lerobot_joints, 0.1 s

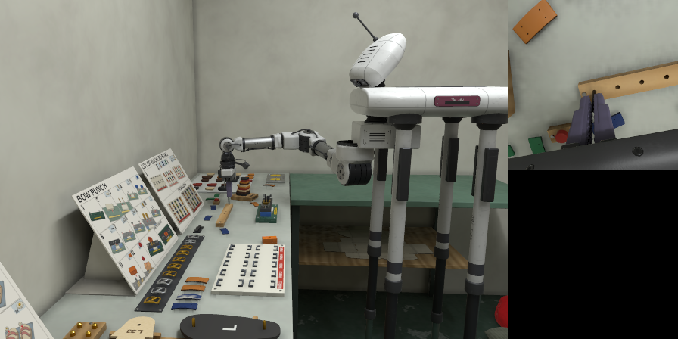R joints 70 102 -95 83 -78 89 11, 743 -281 65, -4 0 -100, -1 100 0, 5. Torso joints 550. Base. Camera 481 1518 516, 8 -98 -18, -100 -8 -1
{"j1.pos": 70.4, "j2.pos": 101.6, "j3.pos": -94.5, "j4.pos": 83.0, "j5.pos": -77.5, "j6.pos": 89.0, "j7.pos": 11.4, "grip.pos": 4, "t1.pos": 549.8, "forward.pos": 0.0, "left.pos": 0.0, "turn_left.pos": 0.0}

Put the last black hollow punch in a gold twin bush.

{"j1.pos": 70.4, "j2.pos": 102.8, "j3.pos": -93.6, "j4.pos": 82.5, "j5.pos": -76.5, "j6.pos": 90.2, "j7.pos": 11.1, "grip.pos": 0, "t1.pos": 549.8, "forward.pos": 0.1, "left.pos": 0.1, "turn_left.pos": 0.0}
